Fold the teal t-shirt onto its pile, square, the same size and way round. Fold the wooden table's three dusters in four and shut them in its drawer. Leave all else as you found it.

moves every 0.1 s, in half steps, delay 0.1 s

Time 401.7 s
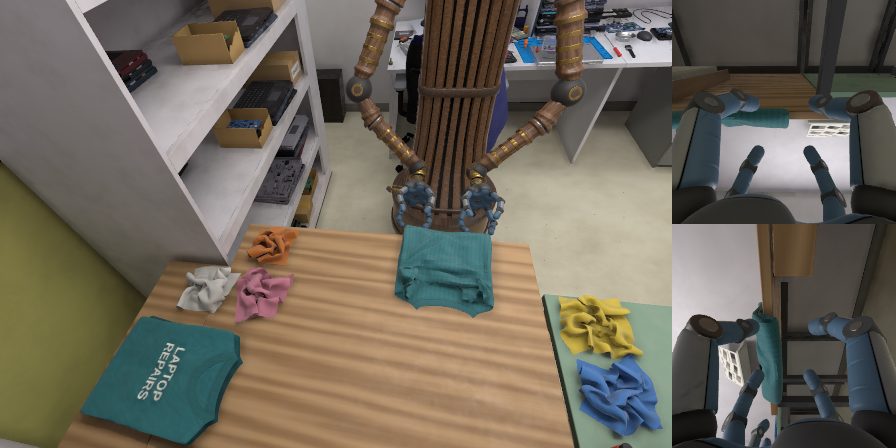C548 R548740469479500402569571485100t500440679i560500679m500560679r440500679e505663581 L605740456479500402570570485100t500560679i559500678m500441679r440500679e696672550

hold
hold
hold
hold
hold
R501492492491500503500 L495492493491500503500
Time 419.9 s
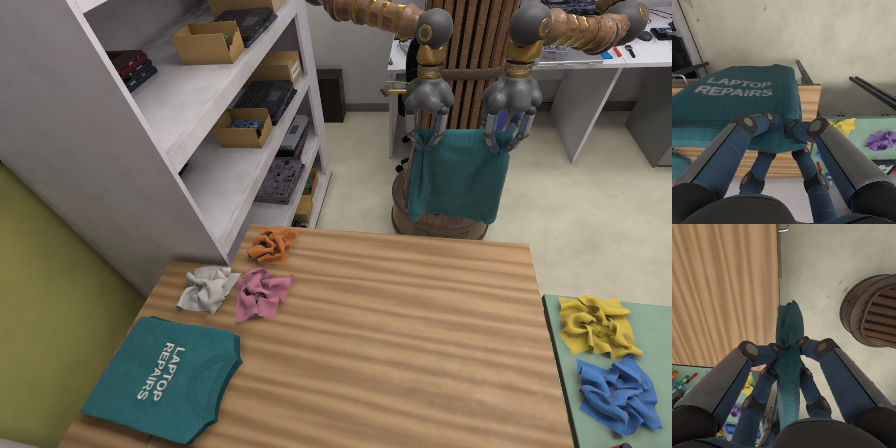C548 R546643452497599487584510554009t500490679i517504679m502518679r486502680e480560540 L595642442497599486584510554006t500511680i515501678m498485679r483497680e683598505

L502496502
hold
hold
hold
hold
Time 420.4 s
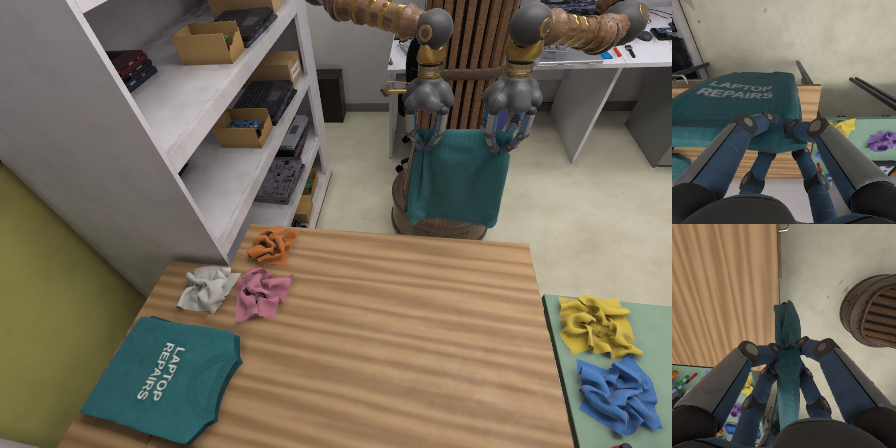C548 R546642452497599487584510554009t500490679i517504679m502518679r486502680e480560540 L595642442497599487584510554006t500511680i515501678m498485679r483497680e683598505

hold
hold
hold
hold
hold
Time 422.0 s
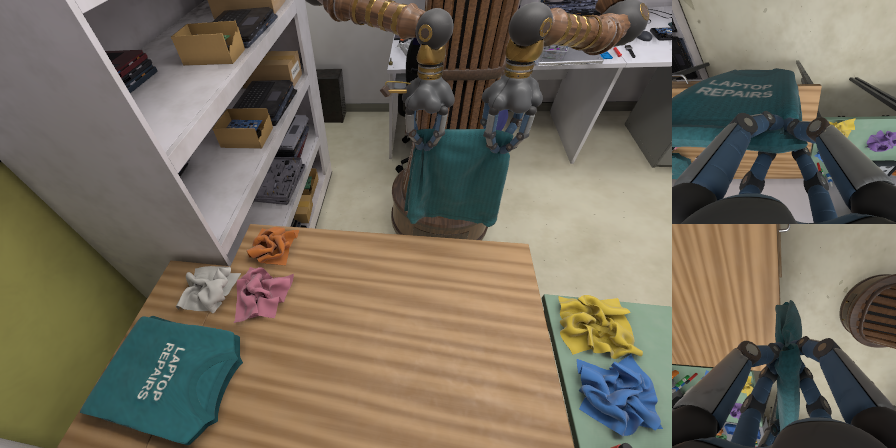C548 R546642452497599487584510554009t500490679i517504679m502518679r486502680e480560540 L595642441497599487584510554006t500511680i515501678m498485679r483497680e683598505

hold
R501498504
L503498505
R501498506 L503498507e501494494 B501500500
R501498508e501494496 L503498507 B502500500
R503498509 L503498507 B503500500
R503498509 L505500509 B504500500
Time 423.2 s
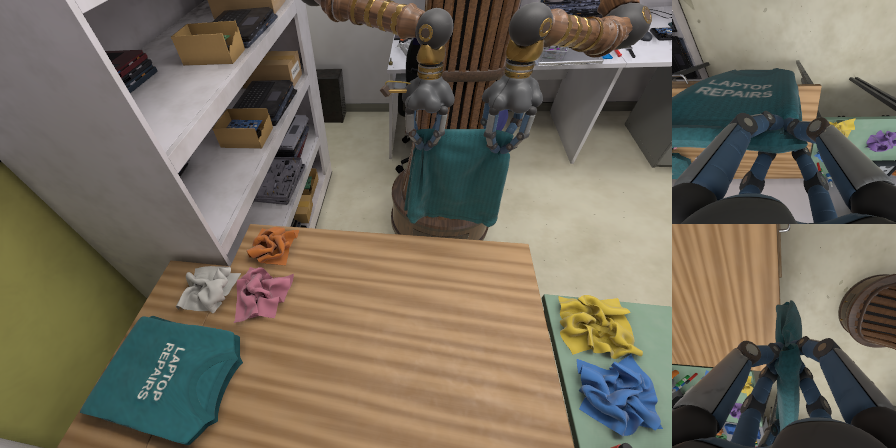C548 R546642452497599487584510554009t500490679i517504679m502518679r486502680e478559538 L595642442497599487584510554006t500511680i515501678m498485679r483497680e684599503

R507498521 L505498519 B508500500
R507498521 L507498521 B510500500
R505498521 L509498522 B510500500
R505498521 L507498521 B511499500
R506498523 L506500523 B512499500
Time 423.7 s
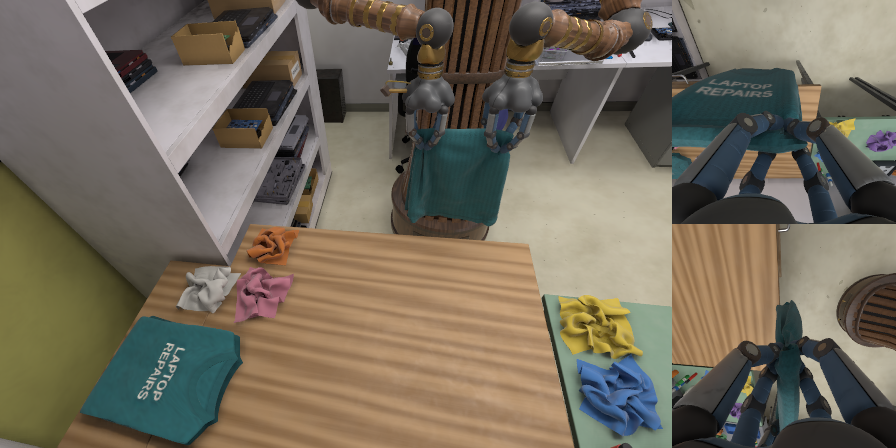C548 R546643452497599487584510554009t500490679i517504679m502518679r486502680e475560535 L595642442497599486584510554006t500511680i515501678m498485679r483497680e685602501

R506498525 L506498527 B512500500
R506498527 L508498528 B512500500
R507498530 L510498528 B513500500
R507498530 L509498530e507504505 B514500500
R507498530 L507498530 B514500500
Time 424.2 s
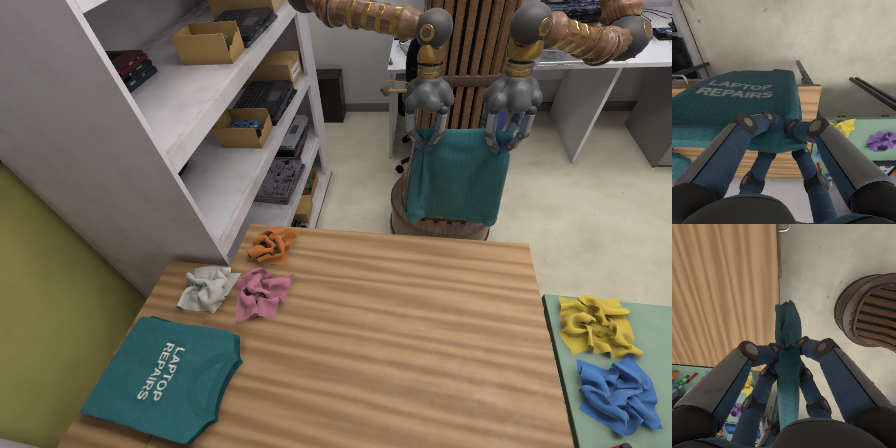C548 R546642452497599486584510554009t500490679i517504679m502518679r486502680e472561532 L595642442497599486584510554006t500511680i515501678m498485679r483497680e685605498

R507498530 L510500528 B514500500
R509498532e495500507 L509500532 B515500500
R509498534e495498505 L509498534 B516500500
R507498534 L509498534 B516499500
R509500534 L509498532 B516499500
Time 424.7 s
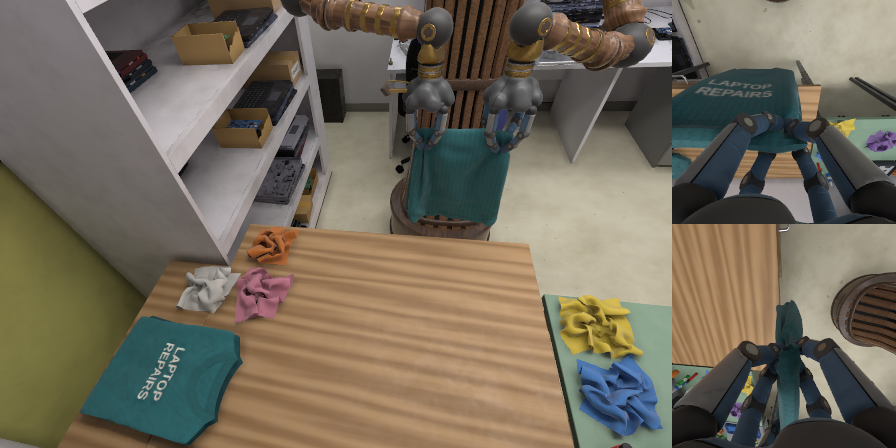C548 R546642452497599486584510554009t500490679i517504679m502518679r486502680e468562527 L595642442497599486584510554006t500511680i515501678m498485679r483497680e686609494

R509498534 L509498534 B516500500
R509498534 L508500536 B516500500
R508498536 L511498534 B517500500
R508498536 L511498534 B517500500
R509498534 L508500536 B517500499
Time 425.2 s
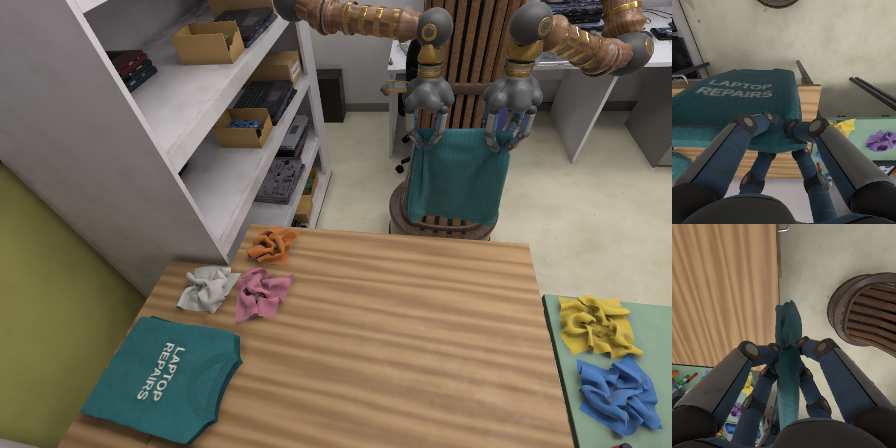C548 R546642453497599486584510554009t500490679i517504679m502518679r486502680e463563521 L595642442497599486583510554006t500511680i515501678m498485679r483497680e686613490

R509498534 L508500536 B517500500
R508498536 L508498536 B517500500
R510498536 L511498534e509502508 B517499500
R508498536 L511498534e516496499 B517499500
R508498536 L509498534e519494497 B517500500
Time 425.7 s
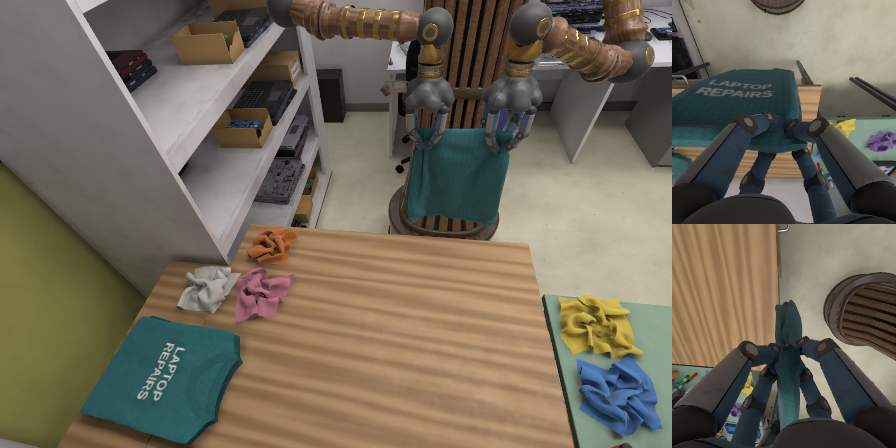C548 R546642453497599486584510554009t500490679i517504679m502518679r486502680e460565516 L595642442497599486584510554006t500511680i515501678m498485679r483497680e685616486

R509500534 L509498534e517494497 B517500500
R509498534 L511498534e516494499 B517500500
R509498534 L511498534e514494498 B516500500
R509498534 L509498534e514494498 B515500500
R509498534 L509498534e512494498 B515500500
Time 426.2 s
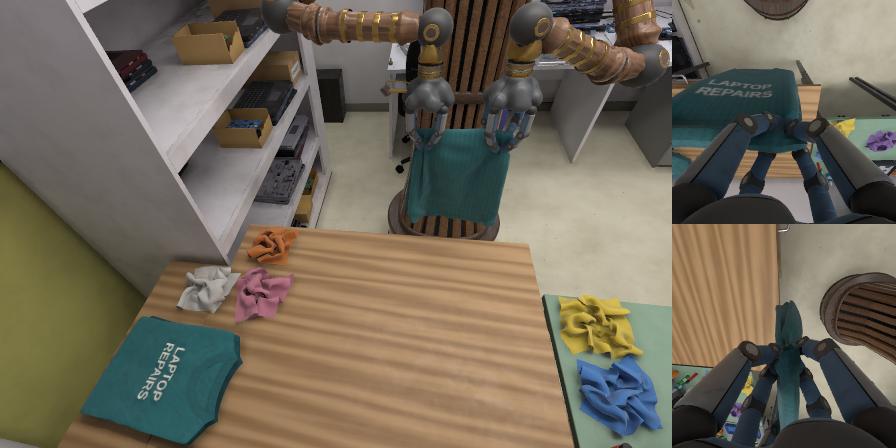C548 R546642452497599486584510554009t500490679i517504679m502518679r486502680e456566509 L595642442497599486584510554006t500511680i515501678m498485679r483497680e689615477

R507498532 L509498532e512494498 B516500500
R507500532 L509498530e512494498 B515500500
R507500530 L508500528e511496498 B514499500
R507498530 L507500530e510496500 B514499500
R507498530 L507498530e510496500 B514500500
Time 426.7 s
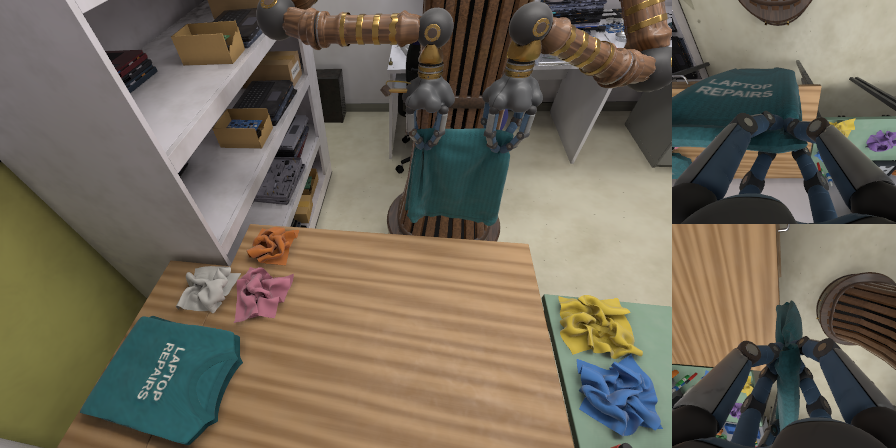C548 R546642452497599486584510554009t500490679i517504679m502518679r486502680e454568504 L595642442497599486584510554006t500511680i515501678m498485679r483497680e691614470

R508498528 L508498528e508496499 B513500500
R508498526 L508498526e509496497 B512500500
R506498523 L508498526e507496497 B512500500
R506498523 L508498524e506496499 B511500500
R504498523 L507500521e506496499 B510500500
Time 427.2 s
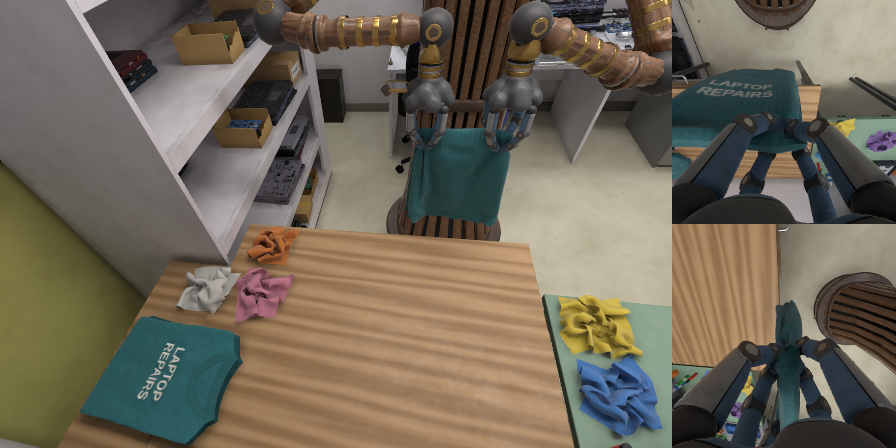C548 R547642452497599486584510554009t500490679i517504679m502518679r486502680e452569498 L595642442497599486584510554006t500511680i515501678m498485679r483497680e692614463

R504498523 L505500521e504496499 B509500500
R505500521 L505498521e504498499 B509500500
R505500517 L505498519e504498499 B509500500
R504498515 L506498515e504498499 B508500500
R504498515 L506500513e504498499 B507500500
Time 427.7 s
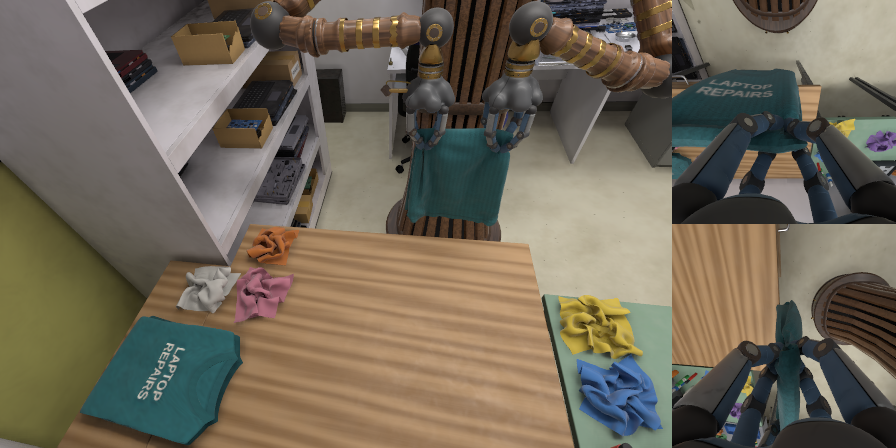C548 R547642452497599487584510554009t500490679i517504679m502518679r486502680e450570494 L595642442497599486584510554006t500511680i515501678m498485679r483497680e693613458

R504498515 L506498515e502498498 B506500500
R504498513 L504498513e502498498 B505500500
R504498511 L504498511e502496498 B504500500
R502498511 L505498509 B503500500
R503498509 L503498507 B502500500
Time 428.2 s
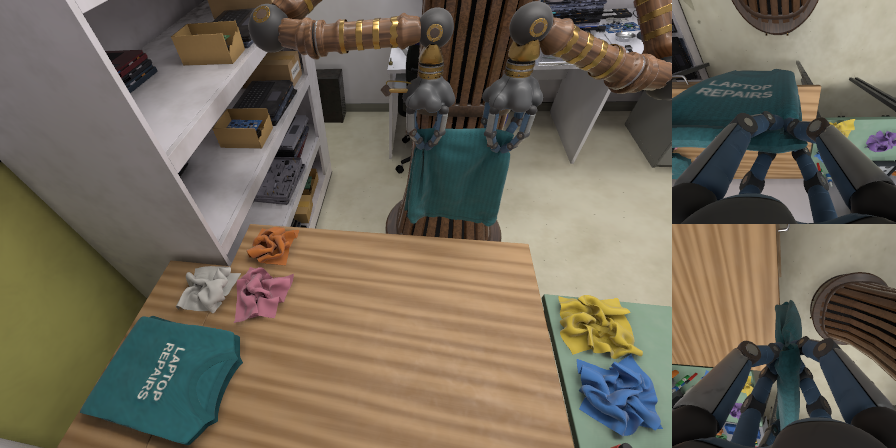C548 R547642452497599487584510554009t500490679i517504679m502518679r486502680e450571492 L595642442497599487584510554006t500511680i515501678m498485679r483497680e693612455

B502500500
L501500504
hold
hold
R501498504
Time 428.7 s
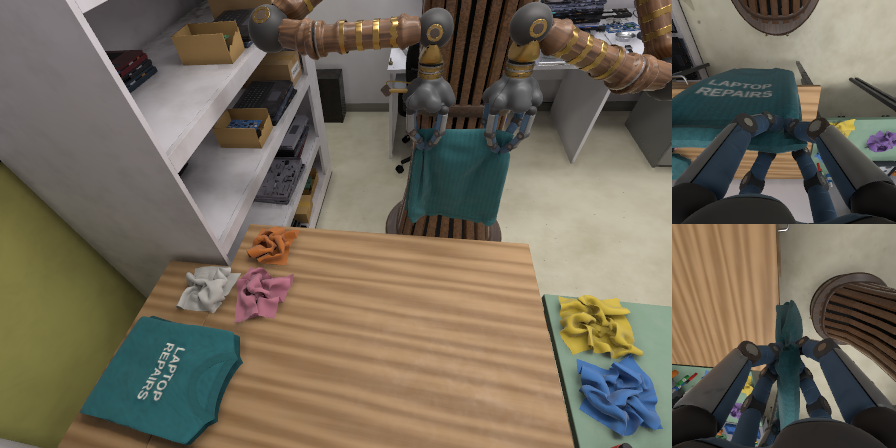C548 R547642452497599487584510554009t500490679i517504679m502518679r486502680e449571491 L595642442497599487584510554006t500511680i515501678m498485679r483497680e693613454

hold
hold
hold
hold
hold
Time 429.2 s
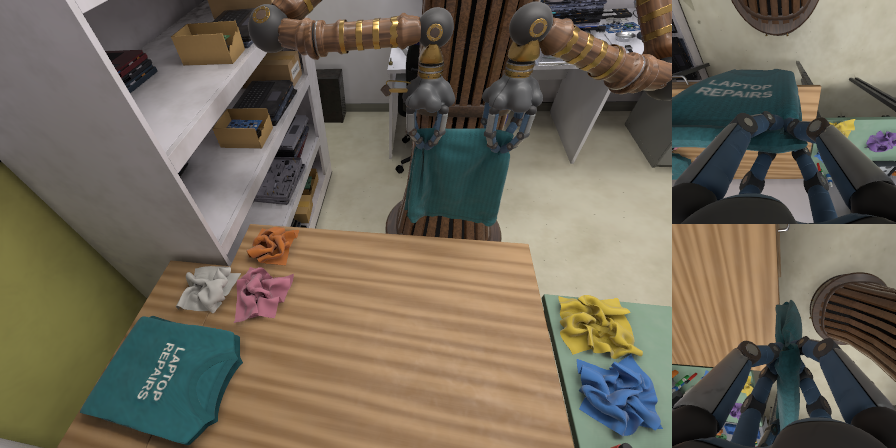C548 R547642452497599487584510554009t500490679i517504679m502518679r486502680e449571491 L595642442497599487584510554006t500511680i515501678m498485679r483497680e693613454

R502502502 L502502502
R502512502e500512500 L502512502e500512498
R502526502e500530498 L502528502e498530498
R502540502e500542500 L502540502e500542500
R502550502e500544502 L502548500e504542503
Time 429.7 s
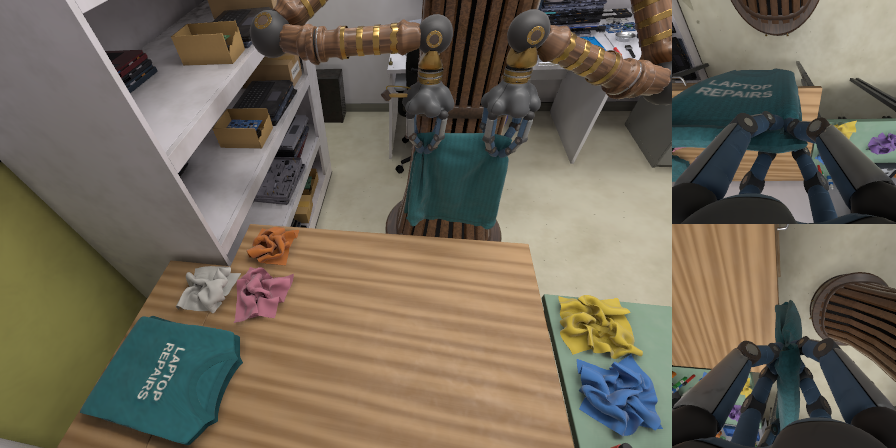C548 R547647452497599487584510554009t500490679i517504679m502518679r486502680e449574491 L595647442497599487584510554006t500511680i515501678m498485679r483497680e693616454

R502546502e500542500 L502546502e504540501
R502540502e500540500 L504542503e502540500
R502538502e500538500 L504538503e500540500
R502536502e500538500 L502536502e498538498
R502526502e498534498 L502526502e495538495
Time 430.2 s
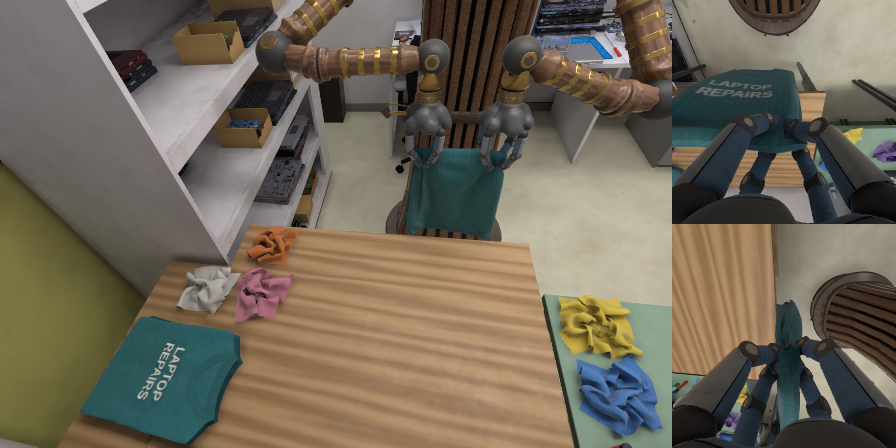C548 R547660452497599487584510554009t500490679i517504679m502518679r486502680e450586492 L595660442497599487584510554006t500511680i515501678m498485679r483497680e694627455

R500512502e499520496 L502512502e495526495
hold
hold
hold
hold
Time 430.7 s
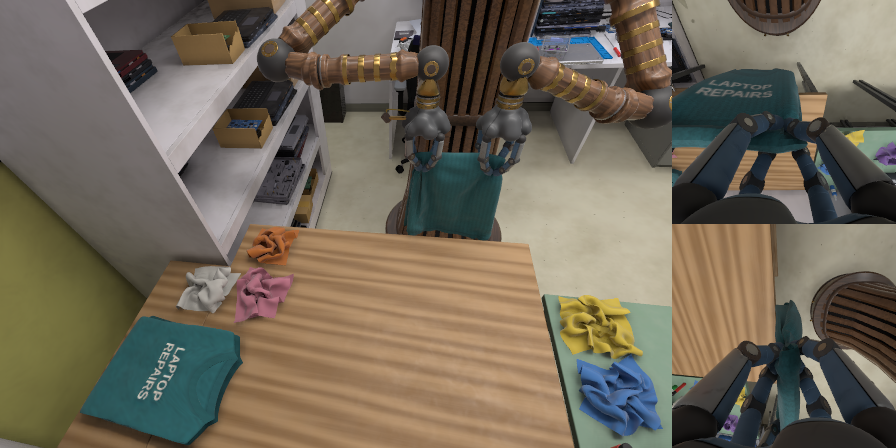C548 R547662452497599487584510554009t500490679i517504679m502518679r486502680e449591491 L595662442497599487584510554006t500511680i515501678m498485679r483497680e693633454

hold
R500514500502500500500 L500516500502500500500e510484485
R500530500504500499500 L500532498504500499500e519470473
R499538496506500499500 L501538494506500499500e518466466
R497540493506500499500 L499538492506500499500e516464466
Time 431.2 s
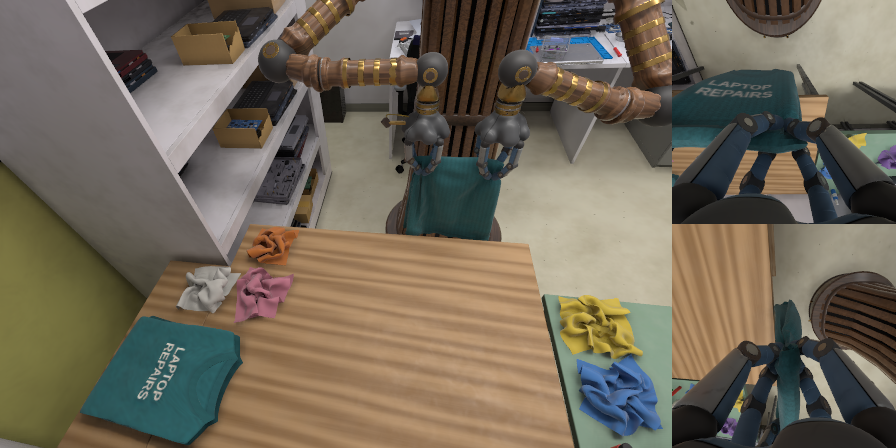C548 R546667452497599489584508554009t500490679i517504679m502518679r486502680e450592492 L595667442498599489584508554006t500511680i515501678m498485679r483497680e695629451

R496536489507500497500 L498536488508500499500e510462463
R494530485509500497500 L497532483511502498500e504460460
R495524479512500498500 L496524477512502498500e501460458
R494518473515500496500 L495518471514500498500e497458457
R495512469513500496500 L495512467514500498500e493472470
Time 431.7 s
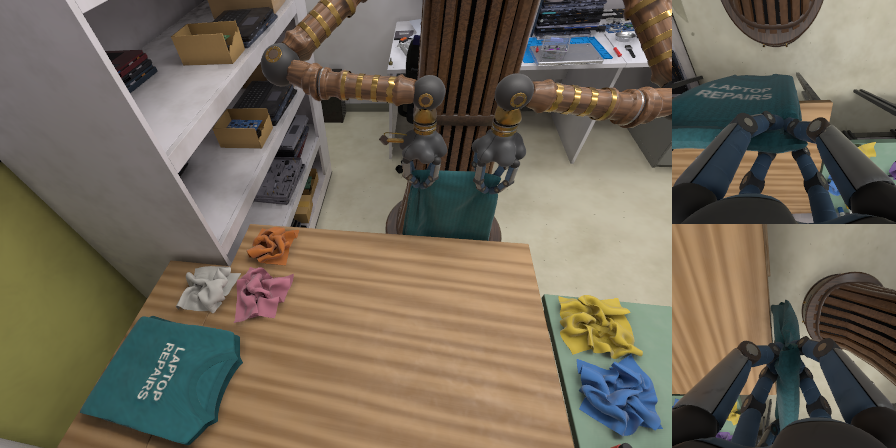C548 R545676447499600499584501554009t500490679i517504679m502518679r486502680e451594491 L593676437500600498584501554006t500511680i515501678m498485679r483497680e697619441

R494508473511500498500 L495508471512500498500e490488484
R498502486 L499504484e493496493
R500498498 L500500498502500500500e500498498
hold
L502498502
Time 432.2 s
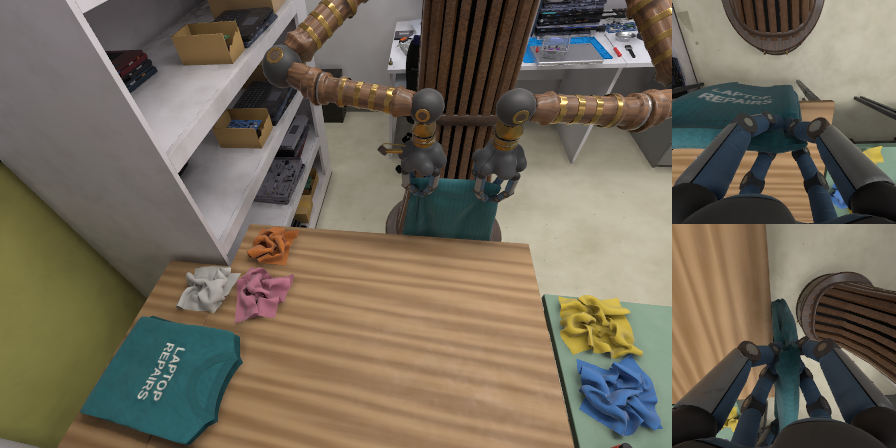C548 R544678443501600505584496554009t500490679i517504679m502518679r486502680e453594488 L592678432501600505584496554006t500511680i515501678m498485679r483497680e695615437

hold
hold
B501500500
L502498502 B506500500
B516500500
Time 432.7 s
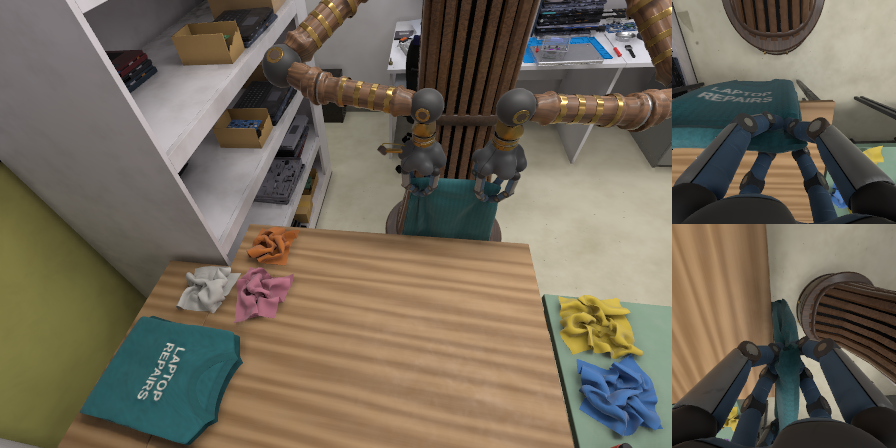C548 R544678442501600505584497554009t500490679i517504679m502518679r486502680e453594489 L592678432501600505584496554006t500511680i515501678m498485679r483497680e695615436

B526500500
B534499500
B537499500
B536500500
B530500500
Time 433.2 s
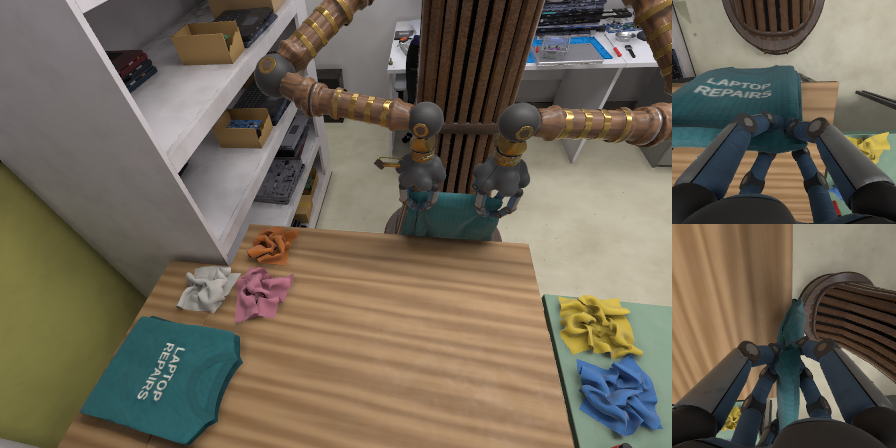C548 R540678425501600505584496554009t500490679i517504679m502518679r486502680e449594474 L588678415501600505584496554006t500511680i515501678m498485679r483497680e691615422

R504494511500500500500 B521500500
B509500500
hold
hold
hold
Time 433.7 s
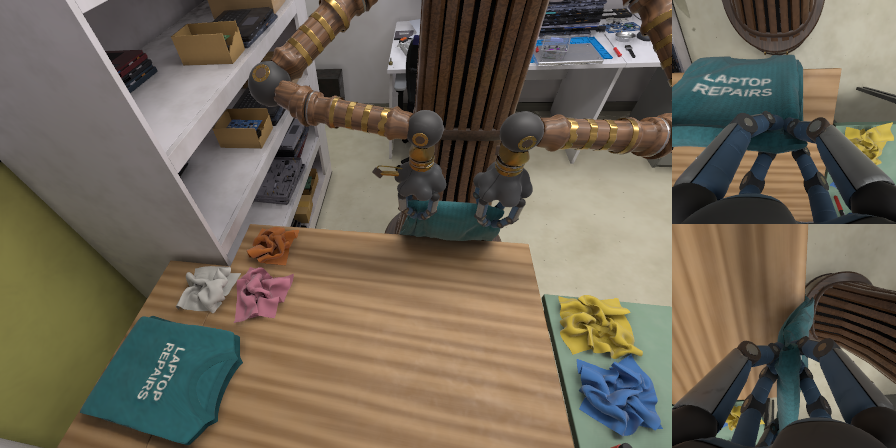C548 R539677419501600505584496554009t500490679i517504679m502518679r486502680e447594465 L587678409501600505584496554006t500511680i515501678m498485679r483497680e690615413

R499502496
hold
hold
hold
hold
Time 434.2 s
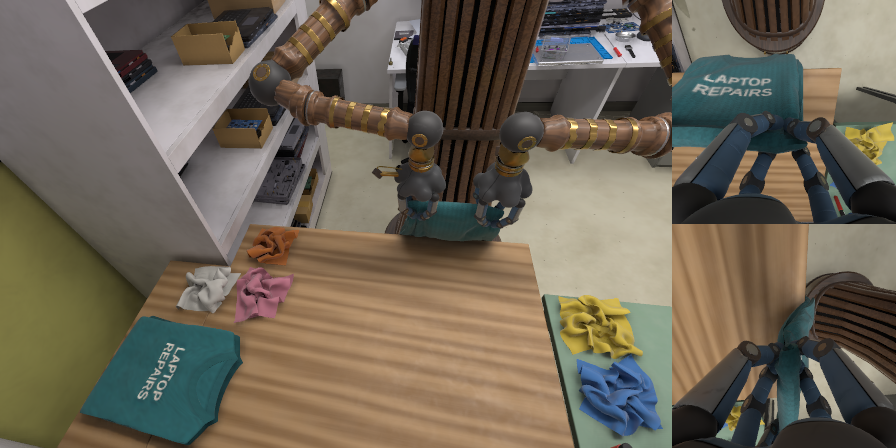C548 R539678419501600505584496554009t500490679i517504679m502518679r486502680e447594465 L587678408501600505584496554006t500511680i515501678m498485679r483497680e689615413

hold
hold
hold
hold
hold
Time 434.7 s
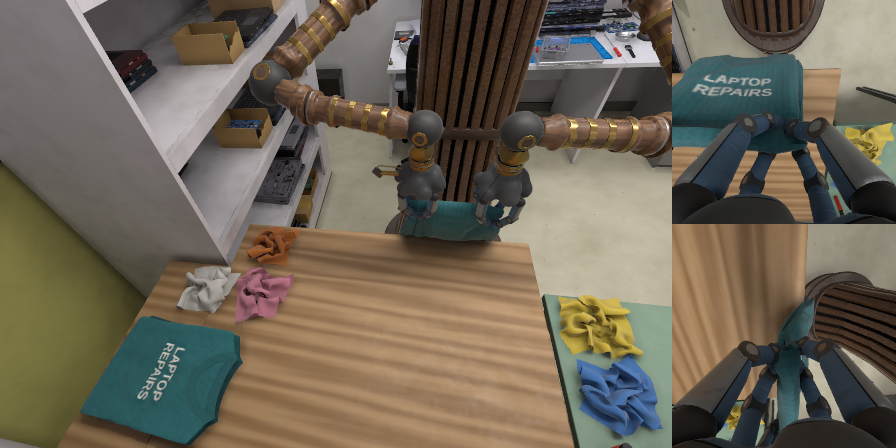C548 R539678419501600505584496554009t500490679i517504679m502518679r486502680e447594465 L587678408501600505584496554006t500511680i515501678m498485679r483497680e690615413

hold
hold
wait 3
R499502494504500499500 L501502494504500499500
R498506488511500498500 L498506488511500498500
R497508483514500498500 L497510483512500498500
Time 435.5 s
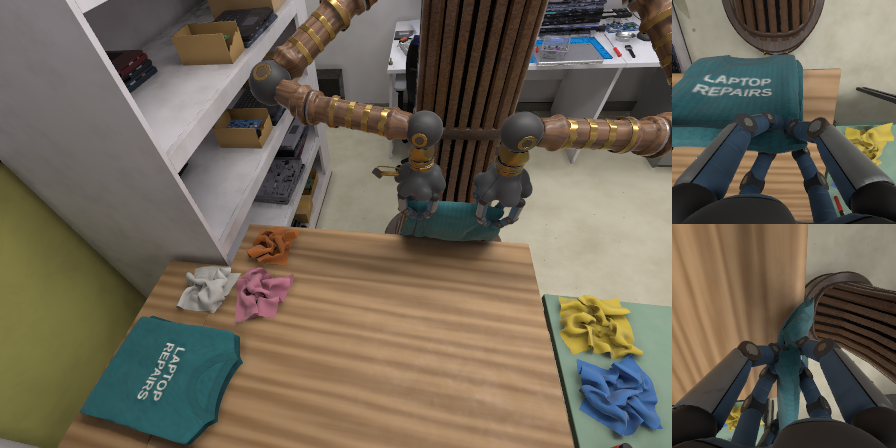C548 R539678419502600506584495554009t500490679i517504679m502518679r486502680e448594465 L587678408502600506584495554006t500511680i515501678m498485679r483497680e689615413

R497510481514500498500 L497512481514500498500
R497514479515500496500 L497512479517500497500
R497516479515500496500 L497514479517500497500
R495518479517500497500 L497518479517500497500
R494520477519500497500 L498520477517500497500
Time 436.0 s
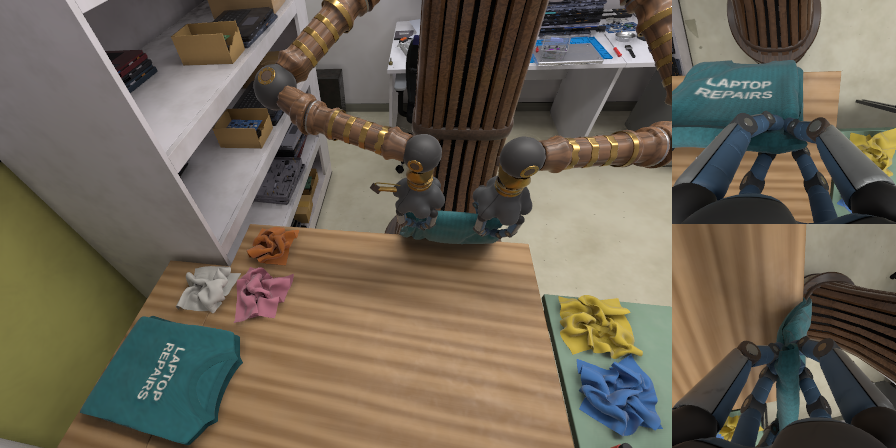C548 R538682413505598521584485553009t500490679i517504679m502518679r486502680e452595460 L586682403505598521584485553006t500511680i515501678m498485679r483497680e684615411

R494522473519500497500 L496522475519500497500
R496524473517500497500 L496526475519500497500
R496528475517500497500 L496528473519500497500
R494528475519500497500 L496528473519500497500
R494530475519500497500 L496530475517500497500
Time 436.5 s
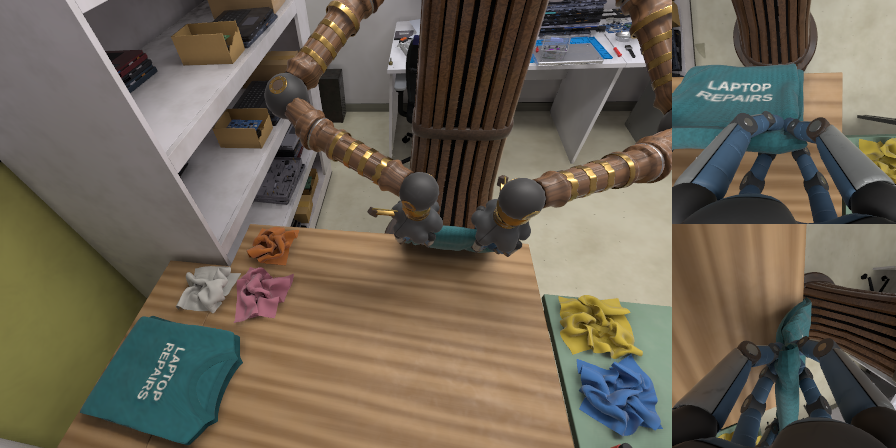C548 R536689406508592538583472549009t500490679i517504679m502518679r486502680e459598452 L584689396508592539583472548006t500511680i515501678m498485679r483497680e675615408

R496534475517500497500 L496534475515500496500
R496536475515500496500 L496536475515500496500
R494538475514500498500 L496538473514500498500e442490485
R494540475514500498500 L496540475512500498500e438490484
R496540477512500498500 L498540477513500496500
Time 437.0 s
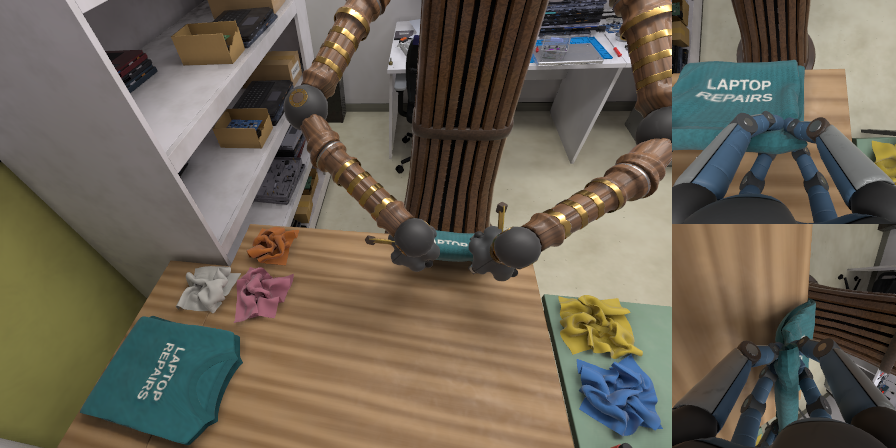C548 R534698399512584554582461543009t500490679i517504679m502518679r486502680e472602443 L583698389512584554582461543006t500511680i515501678m498485679r483497680e661614404

R495538479511500498500 L497538479513500496500
R497534481511500498500 L497536479511500498500
R497534483510500500500 L497534483508500499500
R498528488508500499500 L498528488508500499500
R499514494 L501516492504500499500
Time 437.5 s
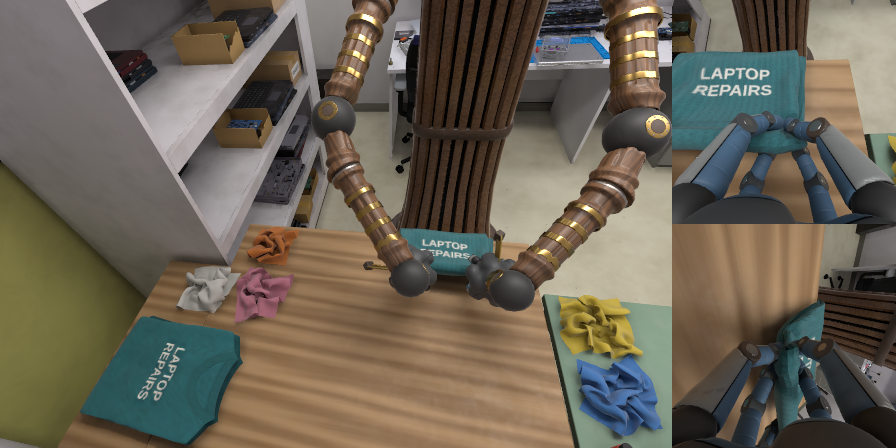C548 R533709393514576564581454537009t500490679i517504679m502518679r486502680e489607435 L581709383514576564581454537006t500511680i515501678m498485679r483497679e642613403

R500504500
R502498502500498502500
hold
hold
hold
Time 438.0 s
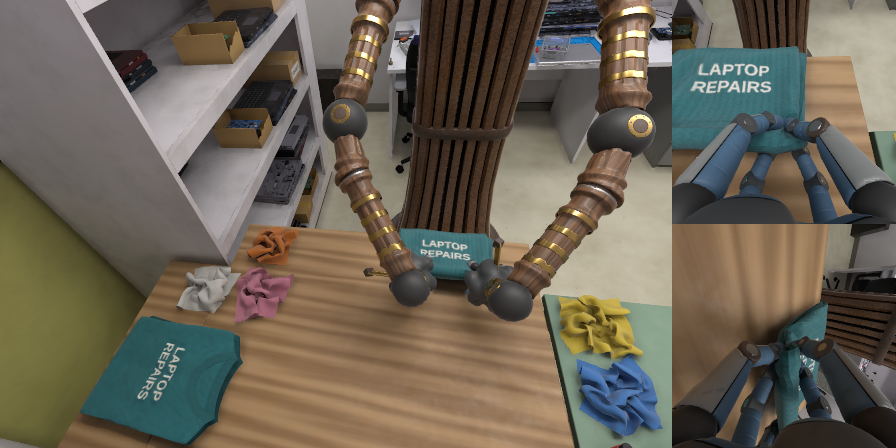C548 R533711392514574566580453536009t500490679i517504679m502518679r486502680e494608433 L581711382514574566580453536006t500511680i515501678m498485679r483497679e636612403

hold
R500502502502500498500 L502500502502500500500
R500506502504500499500 L502504500504500499500
R500508500506500499500 L500508498506500499500
R500508498506500499500 L500510500506500499500
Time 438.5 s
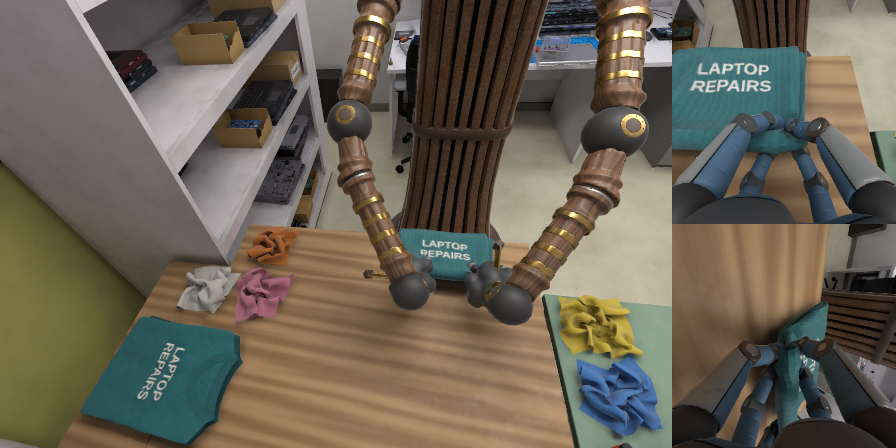C548 R533713392514573567580451535009t500490679i517504679m502518679r486502680e497608432 L581713381514573567580451535006t500511680i515501678m498485679r483497679e633612404

R500508498504500499500 L502508500504500499500
R500506500504500501500 L503502505504502499500e386478526
R500502502502500500500 Le411482524
L501492506
hold
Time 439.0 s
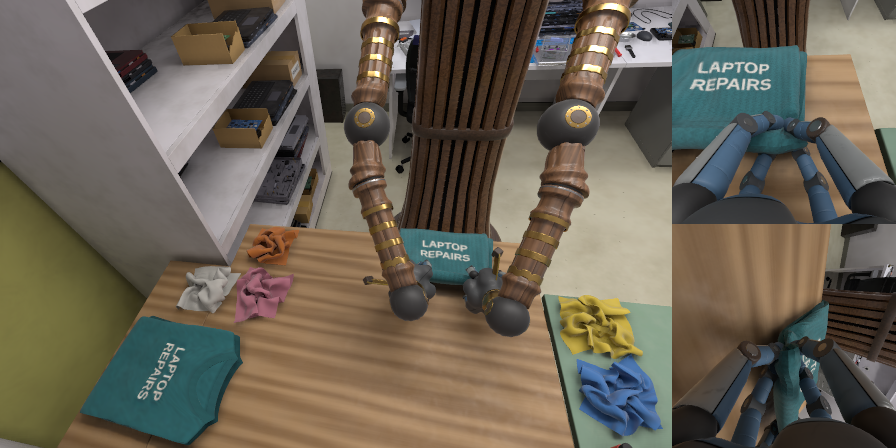C548 R532715391515570570580449533009t500490679i517504679m502518679r486502680e507609429 L580715380515569570580450533006t500511680i515501678m498485679r483497680e611608409

hold
hold
hold
R501496506 L507494509
R501494508 L509492509e515504496
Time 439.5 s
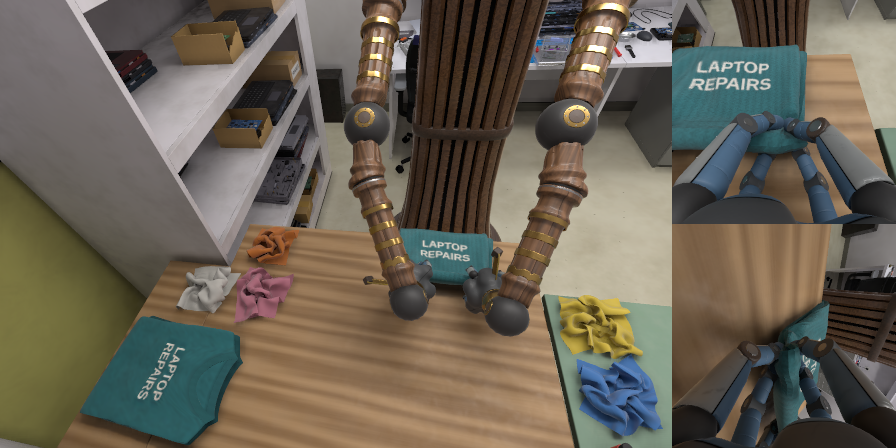C548 R533715391515570570580449533009t500490679i517504679m502518679r486502680e507609429 L580715380515570570580449533006t500511680i515501678m498485679r483497680e610608409

L508492511e517504495
Le506500499
hold
hold
hold
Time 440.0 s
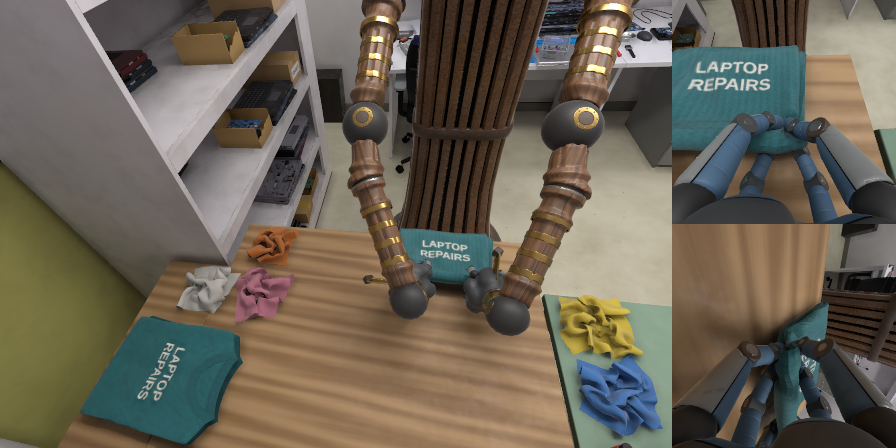C548 R533715391515570570580449533009t500490679i517504679m502518679r486502680e506609429 L581715380515570570580449533006t500511680i515501678m498485679r483497679e613608408

Rm498471481r531498478 Lm502530480
Rt500512491i478496486m498480487r521498485 L507492509t500487490i482499487m502521486r522503485e509502497
R501494504t500493497i499496494m498499495r500498494 L507490509t500507497i502499496m502500495r501503495e524504492
Rt500477501i515496499m498514500r482498499 Lt500519500i517498500m502483500r485502499e515502494
Rt500478500i518496500m498517501r479500500 Lt500523500i520498501m502479501r482502500
Rt500480501i518498502m498517502r479501502 Lt500520500i519498503m502480502r481501502
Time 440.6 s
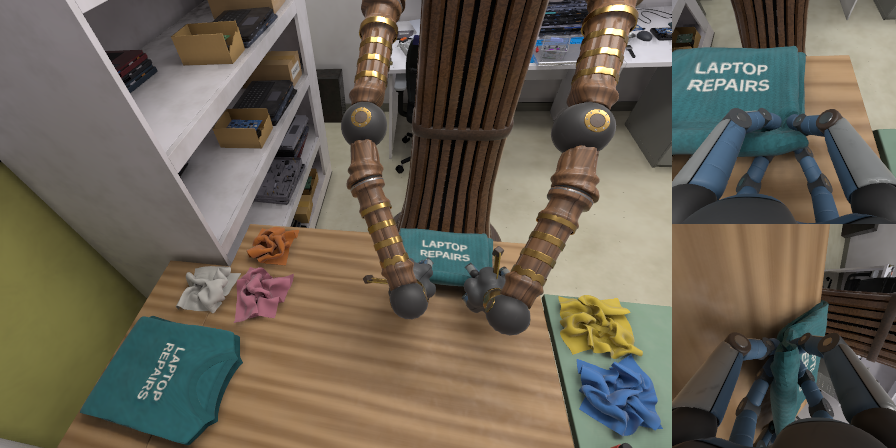C548 R533714391515570570580449533031t500475678i524501677m501525677r477499677e505609429 L581715380516570570580449533027t500524679i524501677m499477677r476500677e618609406

Rt500493500i508499501m499508501r491501501 Lt500508500i509499502m501491501r492500501
Rt500499501i502500501m500502501r498500501 Lt500501500i502500501m500498501r498500501
Rt500504499i495500498m501494498r506500498 Lt500498500i498500500m500502500r502500500
Rt500511496i485500494m500484494r516500494 Lt500498500m500502500
Rt500516493i476500489m500476489r524500489 Lr501500500
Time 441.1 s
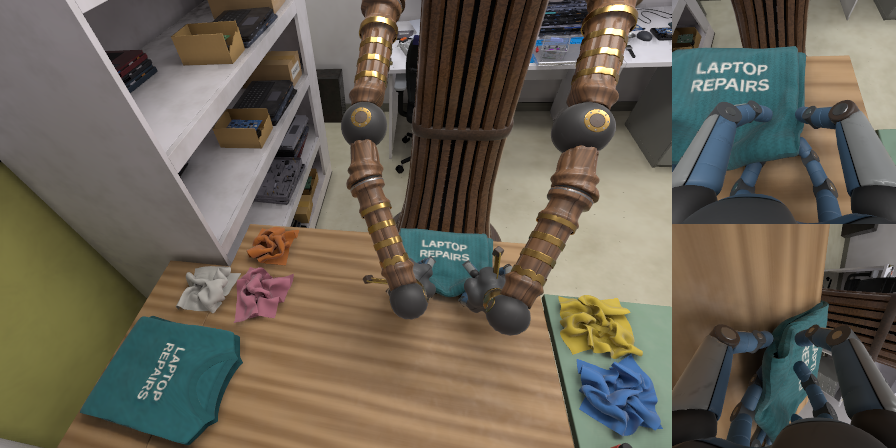C548 R533714391515570570580449533048t500466678i533500678m500533678r467500678e505609429 L581715380516570570580449533051t500536679i535500679m500465679r465500679e618609406

Rt500511495i484500493m500484493r516500493
Rt500503499i496500499m500496499r505500499 L505492509
R501494504t500497503i504500504m499504503r497501503
Rt500496503i506500504m499506504r495501503 L505492507
Rt500497503i506500504m499506504r495500503
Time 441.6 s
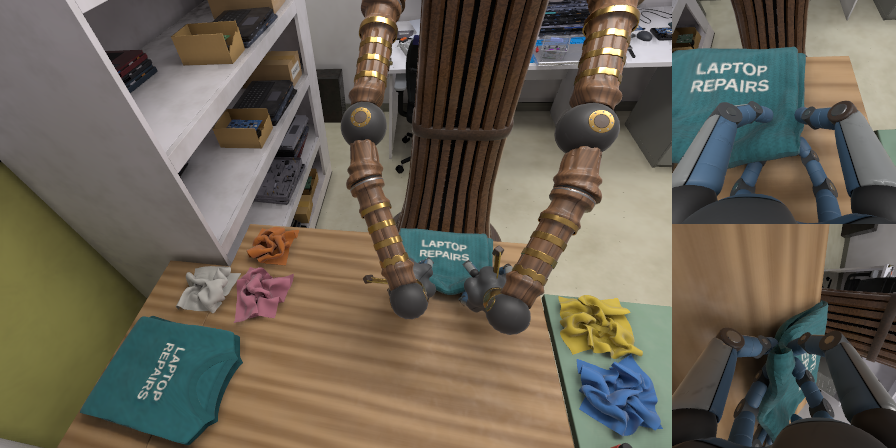C548 R533714391515570570580449533026t500475675i520500674m501520674r479500674e505609430 L581714381516570570580449533050t500535679i535500679m500465679r465500679e620610406

R501496504t500498502i505500503r496500503 L505492507
R501494504t500498501i504500502m500503502r497500502 L505492507
L505492507
R501494504i502500501m500502501r499500501
Rt500500501r499500501 L503492507
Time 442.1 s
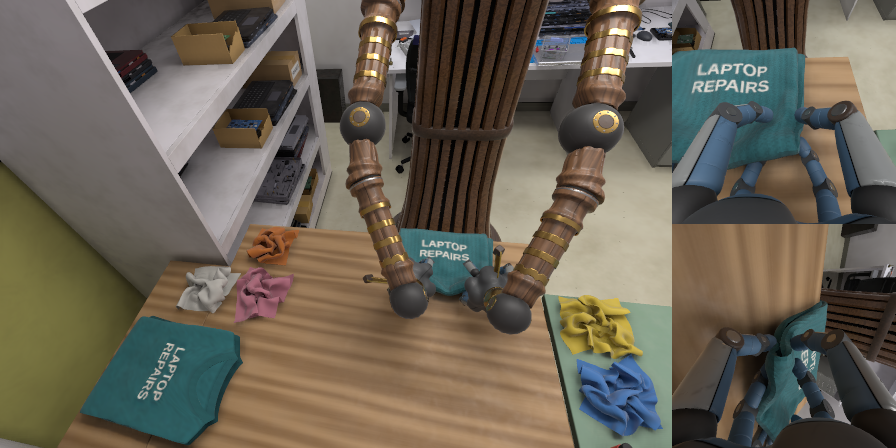C548 R533714391515570570580449533035t500472678i527500677m500525677r474500677e504609430 L581713380516570570580449533050t500535679i535500679m500465679r465500679e621610405

Rm500502501r499500501 L503492507
R501496504t500500501i501500501 L503492507
R501494504
hold
hold
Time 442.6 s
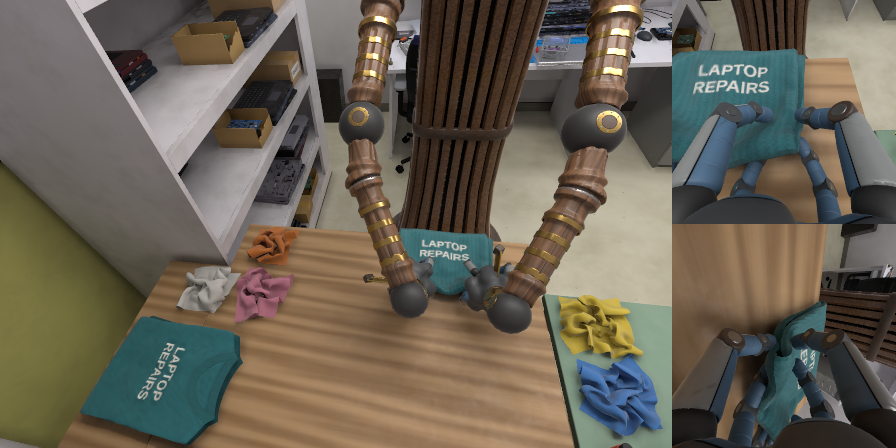C548 R533713391515570570580449533037t500471679i528500678m500527678r473500678e504609430 L581713381516570570580449533050t500535679i535500679m500465679r465500679e622610405

hold
hold
hold
L501494506
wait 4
B502500500
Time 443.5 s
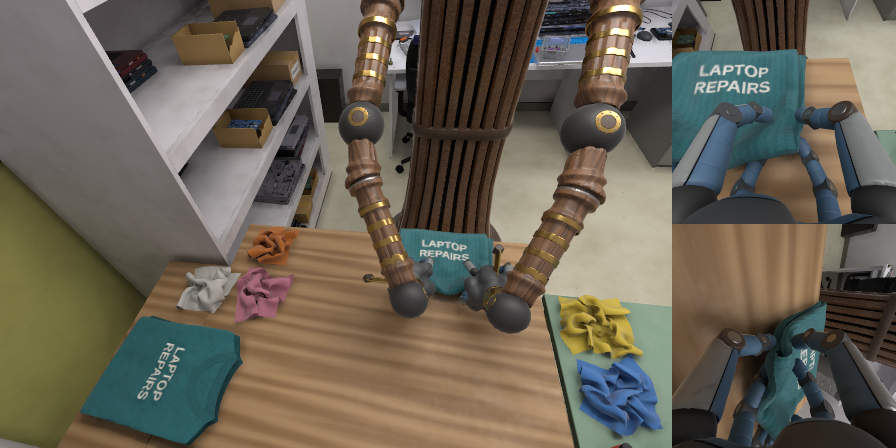C548 R533713391515570570580449533037t500471679i528500678m500527678r473500678e504608430 L581713381516570570580449533050t500535679i535500679m500465679r465500679e622610405

B508500500
B517500500
R500500500 B525500500
B530500500
B530500500
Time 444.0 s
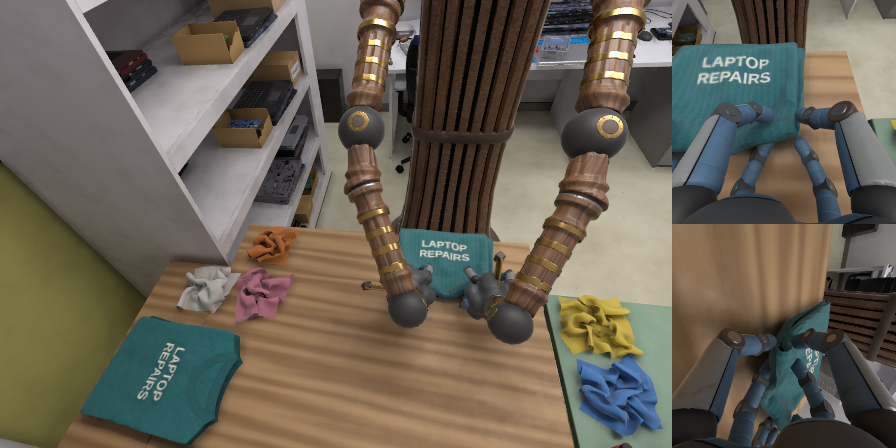C548 R531713383515570570580449533037t500471679i528500679m500527678r473500678e503608423 L579713373515570570580449533050t500535679i535500679m500465679r465500679e620609399

B526500500
Rt500499500i501500500m500502500r497500500 B518500500
Rt500494500i506500500m500507500r492500500 B508500500
hold
Rm500505501
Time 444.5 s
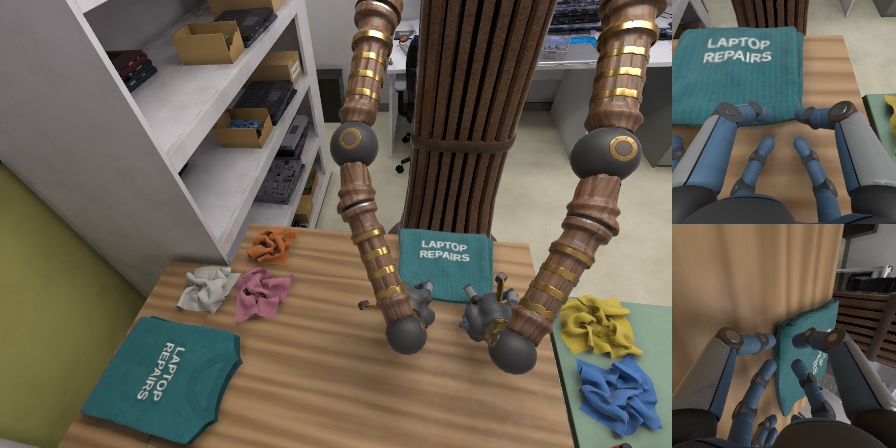C548 R529713372515570570580449533044t500468679i531500678m500531678r468500678e499608412 L577713362516569570580449532050t500535679i535500679m500465679r465500679e619610387

hold
hold
hold
hold
hold
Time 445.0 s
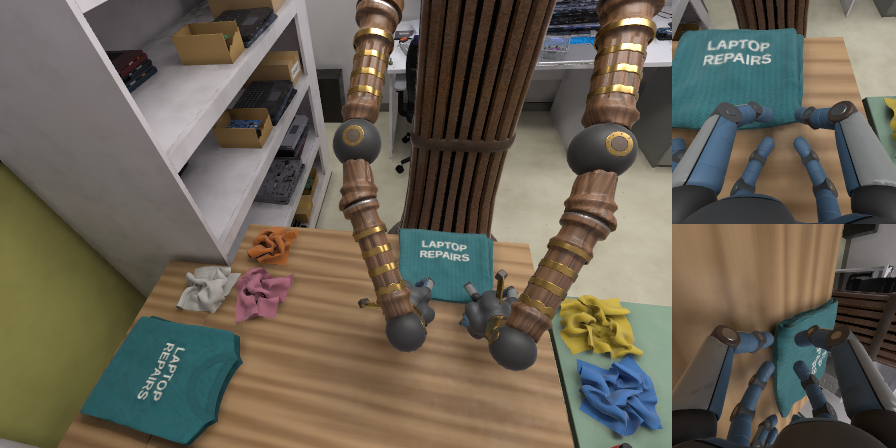C548 R529713373515570570580449533050t500466679i534500679m500535679r465500678e500609412 L577713363515570570580449533050t500535679i535500679m500465679r465500679e618609387

hold
hold
R502486502496500501500 L503486505496500501500
R500478500491500503500 L502476502491500503500
R500472500488500502500 L504470503488500502500
